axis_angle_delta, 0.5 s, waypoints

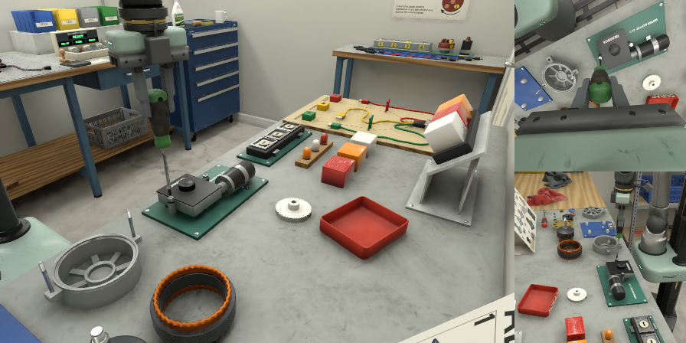R 331 318 233, 0 0 -100, 29 96 0, 31. Base. Camera 784 -44 415, -50 72 -48, 82 57 0

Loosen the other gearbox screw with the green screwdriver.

position: 0.2 0.1 -0.2; rotation: 0.00 0.00 -1.00 63.0; gripper: 2.2
base: 0.0 0.0 0.0
